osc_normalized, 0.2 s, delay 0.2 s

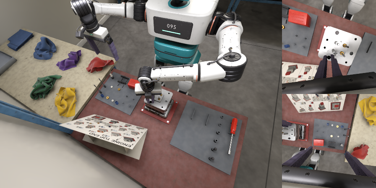R 383 -286 359, 0 0 -100, 0 -100 0, 128. L 465 15 168, 0 0 -100, -44 90 0, 15. Base. Camera 724 209 866, -35 -34 -88, -47 87 -15

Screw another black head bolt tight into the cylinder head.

[0.000, 0.000, 0.000, 0.000, 0.000, 0.000, -1.00, 0.001, -0.002, 0.001, -0.003, 0.000, 0.008, 1.00, 0.000, 0.000, 0.000]
